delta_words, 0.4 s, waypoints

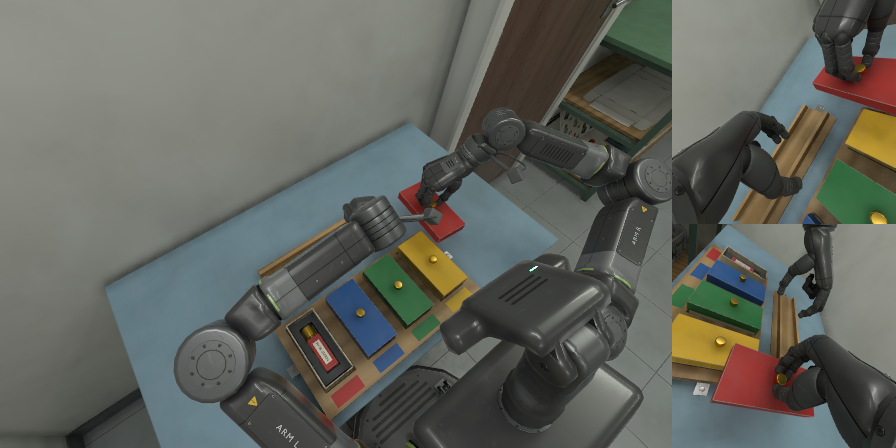R 232 650 479, -3 100 -1, -96 -3 -27, 12, tips 15 34 124, 23 62 125, 6 60 126, -10 41 61, -22 40 55. L 67 636 389, 1 100 -1, 12 -1 -99, 59, tips 15 -10 125, 24 -84 126, 6 -84 125, -10 -40 66, -22 -39 59. Base. Camera 1586, -1 84 54, 100 1 0

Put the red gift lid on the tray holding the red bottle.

R left 69 near 78 tipnear 1 ccw 1 tipleft 1 close 12t500506499i500498499m500497498r500500500l500500500 L left 103 up 14 away 19 tipleft 1 open 1t500500500i500500500m500500500r500500500l500500500
